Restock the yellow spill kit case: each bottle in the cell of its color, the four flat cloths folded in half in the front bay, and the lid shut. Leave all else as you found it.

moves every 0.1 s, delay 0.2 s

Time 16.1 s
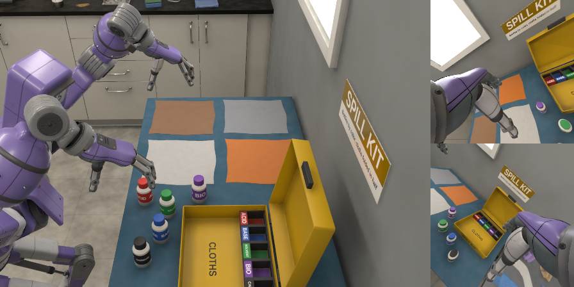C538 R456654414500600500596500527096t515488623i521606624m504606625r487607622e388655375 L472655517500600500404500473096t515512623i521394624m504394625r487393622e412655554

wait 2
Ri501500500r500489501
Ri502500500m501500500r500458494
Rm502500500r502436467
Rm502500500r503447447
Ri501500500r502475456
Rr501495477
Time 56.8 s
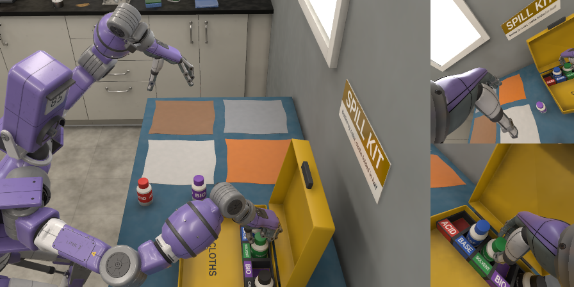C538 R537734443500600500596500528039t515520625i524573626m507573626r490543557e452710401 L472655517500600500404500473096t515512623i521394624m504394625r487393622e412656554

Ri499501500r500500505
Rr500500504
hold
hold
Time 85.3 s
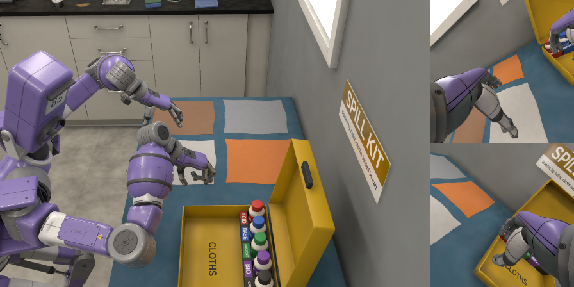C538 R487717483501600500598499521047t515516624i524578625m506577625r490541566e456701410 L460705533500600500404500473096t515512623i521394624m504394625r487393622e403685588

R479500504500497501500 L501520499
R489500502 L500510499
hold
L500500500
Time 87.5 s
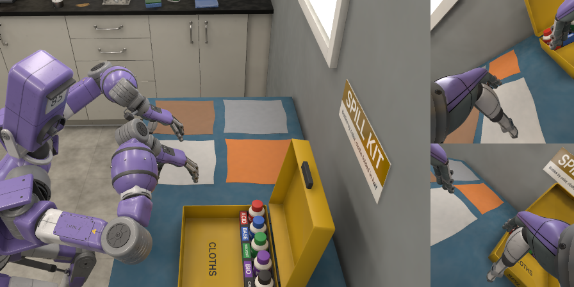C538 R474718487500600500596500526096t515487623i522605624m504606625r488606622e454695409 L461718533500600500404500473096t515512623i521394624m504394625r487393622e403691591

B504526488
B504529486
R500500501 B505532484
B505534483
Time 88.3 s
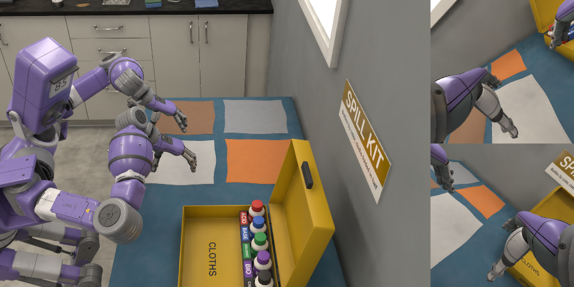C538 R471718500500600500598500519096t515487623i522605624m504606625r488606622e447695423 L463718547500600500402500481096t515512623i521394624m504394625r487393622e409691608

B506540480
B506539480
B506539481
B506539481
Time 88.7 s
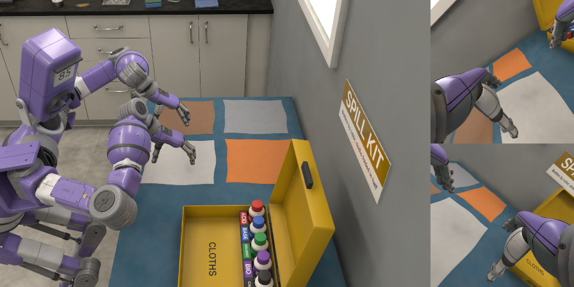C538 R471718510500600500599500513096t515487623i522605624m504606625r488606622e442695434 L464718557500600500401500486096t515512623i521394624m504394625r487393622e415691621

B505536482
B505534483
B505531485
B504528486
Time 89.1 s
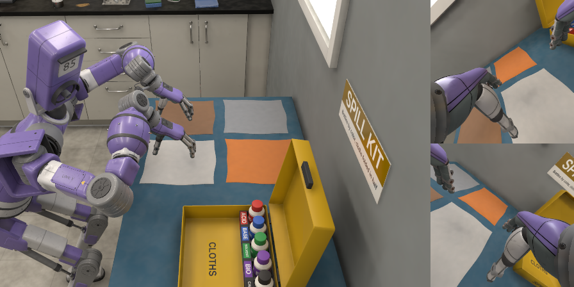C538 R470718519500600500600500508096t515487623i522605624m504606625r488606622e437695445 L467718567500600500400500492096t515512623i521394624m504394625r487393622e420691633

B503525488
B503522489
B503518492
B502513493
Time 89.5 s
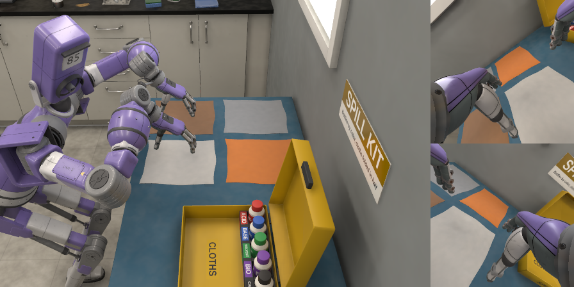C538 R471718525500600500600500504096t515487623i522605624m504606625r488606622e434695453 L469718573500600500400500496096t515512623i521394624m504394625r487393622e425691642

B501509496
hold
hold
hold
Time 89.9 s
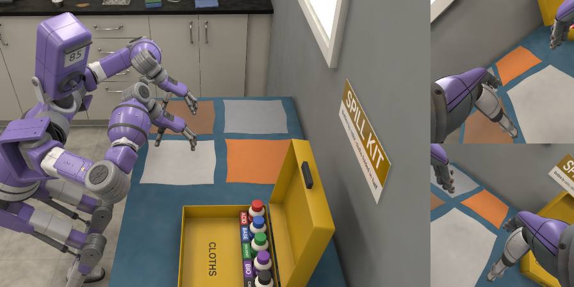C538 R471718528500600500600500502096t515487623i522605624m504606625r488606622e433695457 L470718576500600500400500497096t515512623i521394624m504394625r487393622e428691646

hold
hold
R500504501t500505501i500499500m500498500r500499500 L500504500t500499500i500501500m500501500r500501500
R500509500t500512501i499494501m500493500r500493500 L500509500t500494501i500506501m500507500r500507500
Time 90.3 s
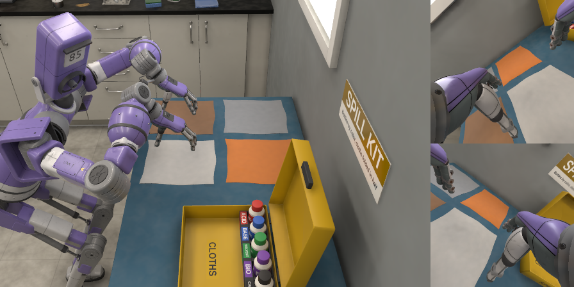C538 R471718528500600500600500502096t515487623i522605624m504606625r488606622e433695457 L470718576500600500400500497096t515512623i521394624m504394625r487393622e428691646

R500515500t500516501i500489501m500487500r500488500 L501515500t500489501i500512501m500512500r500512500
R500519501t500514500i500486500m500487500r500488500 L501519500t500485501i500514501m500512500r500512500
R500523501t500511500i500488500m500487500r500488500 L501523499t500487500i500512500m500512500r500512500
R499525501i500490500m500495500r500489500 L500525499t500495500i500501500m500502500r500506500
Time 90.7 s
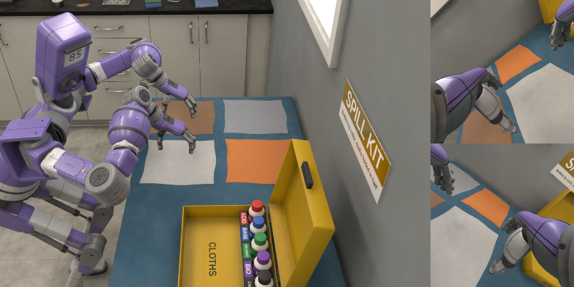C538 R471722528500600500600500502081t515501624i521597626m504597625r488598622e433697457 L470722576500600500400500497086t515504624i521404625m504402625r488402622e428693647

R499525500m500495500r500495500 L501526499t500489500i500506500m500505500r500508500
R500526501t500504500i500499500m500499500r500496500 L501526499500501500500t500496500i500502500m500502500r500502500
R500526501t501509500i500497500m500497500 L501526500i500504500m500505500r500504500
R500526501t500501500i499500500m499500500e498510498 L501526500t500499500m500501500
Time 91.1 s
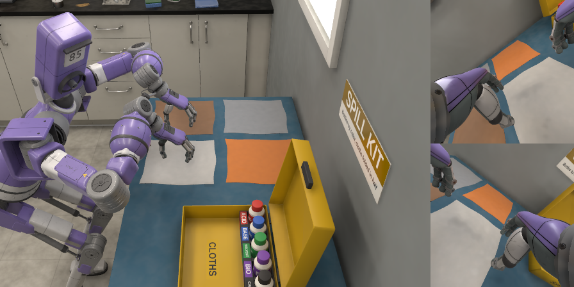C538 R470732529500600500600500502062t515509624i521585626m504588625r488587622e433702456 L470732576500600500400500497066t515492624i521412626m504410625r488412622e428698648

R500526501t500498500i500499500m500498500 L500526499t500485499i500508500m500504500
R500526500 L500525499t500501500i500501500m500502500
R500524500t500497500m500498500 L500524500t500493500i500505500m500504500
R500521500 L500521500t500508500i500498500m500501500
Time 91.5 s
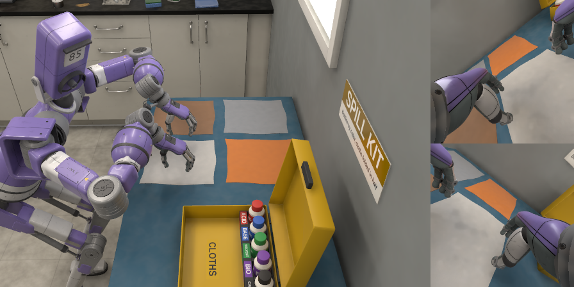C538 R471743529500600500600500502059t515511624i521584625m504586625r488585622e432707455 L470743575500600500400500498053t515484624i521417626m504414625r488415622e428703648

R500517500 L500517500t500505500
R500512500 L500512500
R499506500 L500507500
Li500499500
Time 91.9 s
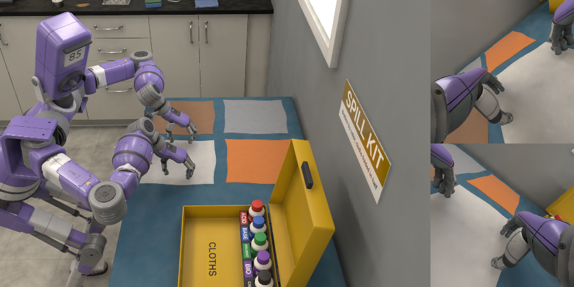C538 R471751529500600500600500502060t515510624i521584625m504585625r488585622e431712454 L470751575500600500400500498058t515489624i521417626m504416625r488415622e427708649

R500500500
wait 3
R500501500 L500500500
R500502500 L500502500
R500503500 L500503500
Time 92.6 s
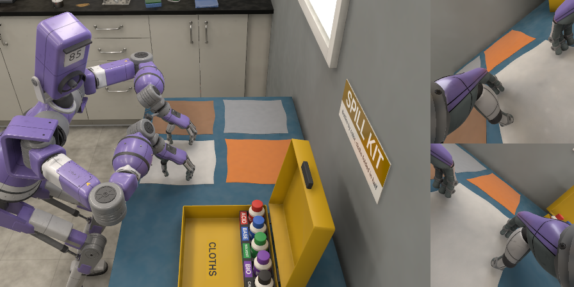C538 R470752529500600500600500502060t515510624i521584625m504585625r488585622e431713454 L470752575500600500400500498060t515490624i521416626m504415625r488415622e427709649

R500503500 L500504500
R500504500 L500503500
R500504500 L500503500
R500504500 L500503500
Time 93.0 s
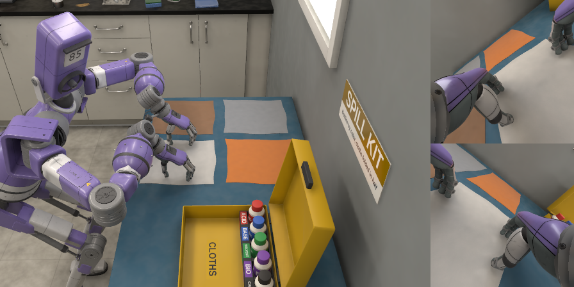C538 R471753529500600500600500502060t515510624i521584625m504585625r488585622e431713454 L470753575500600500400500498060t515490624i521416626m504415625r488415622e427710649

R500503500 L500504500
R500503500 L500504500
R500504500 L500504500
hold
